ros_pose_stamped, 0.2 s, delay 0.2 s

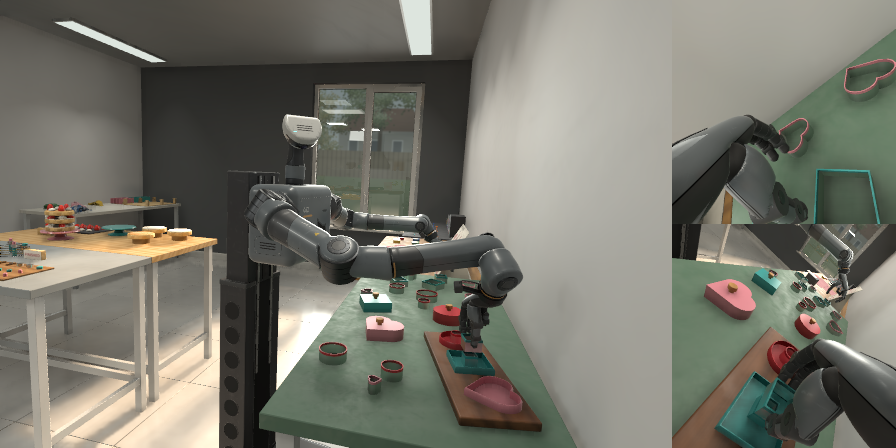R 641 -138 95, 0 -1 -100, -36 93 0, 38, tips 17 19 123, 26 73 124, 6 73 125, -14 43 57. L 460 637 88, 1 0 -100, -98 -20 -1, 63, tips 17 -7 124, 27 -86 125, 6 -86 125, -13 -40 67. Base. Camera 691 -1133 481, -39 91 -13, 92 40 5
right_pose: {position: {x: 0.6414, y: -0.1379, z: 0.0953}, orientation: {x: 0.182, y: -0.983, z: 0.002, w: 0.002}}
right_gripper: {position: 0.0381}
right_thumb: {thumb_x: 0.0167, thumb_y: 0.0186, thumb_z: 0.1234}
right_index: {index_x: 0.0259, index_y: 0.0731, index_z: 0.1245}
right_middle: {middle_x: 0.0056, middle_y: 0.0733, middle_z: 0.1245}
right_ring: {ring_x: -0.0136, ring_y: 0.0431, ring_z: 0.0570}
left_pose: {position: {x: 0.4596, y: 0.6368, z: 0.0883}, orientation: {x: -0.774, y: 0.634, z: -0.006, w: 0.004}}
left_gripper: {position: 0.0634}
left_thumb: {thumb_x: 0.0167, thumb_y: -0.0066, thumb_z: 0.1238}
left_index: {index_x: 0.0272, index_y: -0.0865, index_z: 0.1250}
left_middle: {middle_x: 0.0056, middle_y: -0.0864, middle_z: 0.1247}
left_ring: {ring_x: -0.0131, ring_y: -0.0404, ring_z: 0.0665}
base: {forward: 0.0000, left: 0.0000, turn_left: 0.000}

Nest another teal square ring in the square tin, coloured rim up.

right_pose: {position: {x: 0.6415, y: -0.1376, z: 0.0945}, orientation: {x: 0.182, y: -0.983, z: 0.002, w: 0.001}}
right_gripper: {position: 0.0230}
right_thumb: {thumb_x: 0.0179, thumb_y: 0.0263, thumb_z: 0.1225}
right_index: {index_x: 0.0259, index_y: 0.0693, index_z: 0.1238}
right_middle: {middle_x: 0.0056, middle_y: 0.0702, middle_z: 0.1237}
right_ring: {ring_x: -0.0135, ring_y: 0.0431, ring_z: 0.0569}
left_pose: {position: {x: 0.4427, y: 0.7164, z: 0.0638}, orientation: {x: -0.810, y: 0.586, z: -0.001, w: 0.004}}
left_thumb: {thumb_x: 0.0168, thumb_y: -0.0067, thumb_z: 0.1238}
left_index: {index_x: 0.0269, index_y: -0.0867, index_z: 0.1250}
left_middle: {middle_x: 0.0056, middle_y: -0.0862, middle_z: 0.1247}
left_ring: {ring_x: -0.0133, ring_y: -0.0403, ring_z: 0.0661}
